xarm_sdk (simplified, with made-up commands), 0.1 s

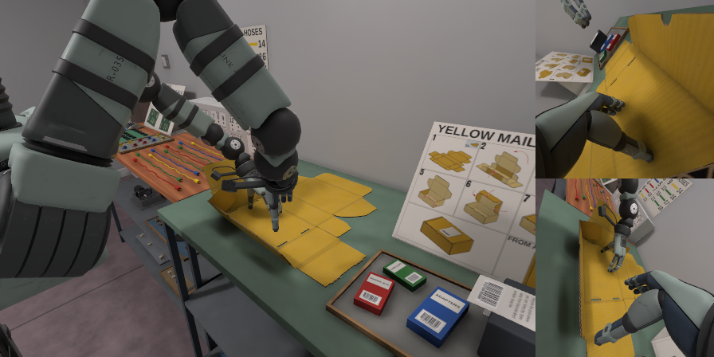R 445 -155 984, 6 8 -100, 74 67 10, 81, tips 13 -10 103, 18 89 104, 4 90 105, -11 90 102. L 553 41 864, 4 -2 -100, -17 98 -3, 81, tips 14 6 105, 17 -89 104, 3 -90 105, -10 -90 102. Base. Camera 79 -574 1317, 58 70 -41, 75 -66 -6
right.set_servo_cartesian([445.0, -155.4, 984.2, 174.4, -0.8, 132.3])
right.set_gripper_position(850)
right.move_thumb(13.1, -10.3, 103.3)
right.move_index(17.7, 89.0, 104.3)
right.move_middle(3.5, 90.2, 105.2)
right.move_ring(-10.5, 89.9, 102.2)
left.set_servo_cartesian([553.0, 40.6, 863.7, -178.3, 2.0, -170.1])
left.set_gripper_position(850)
left.move_thumb(14.0, 6.2, 104.7)
left.move_index(17.3, -88.9, 104.3)
left.move_middle(3.3, -90.0, 105.4)
left.move_ring(-10.4, -90.4, 102.3)
base.move(0.0, 0.0, 0.0)

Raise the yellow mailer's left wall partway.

right.set_servo_cartesian([445.9, -154.0, 984.1, 174.5, -0.7, 132.3])
right.move_thumb(12.9, -10.4, 103.2)
right.move_middle(3.0, 90.4, 105.4)
left.set_servo_cartesian([553.2, 59.0, 856.1, -177.6, 1.6, -170.0])
left.move_thumb(13.5, 7.6, 104.4)
left.move_index(17.3, -88.8, 104.4)
left.move_middle(3.1, -90.0, 105.6)
left.move_ring(-10.4, -90.6, 102.3)
base.move(0.0, 0.1, 0.0)
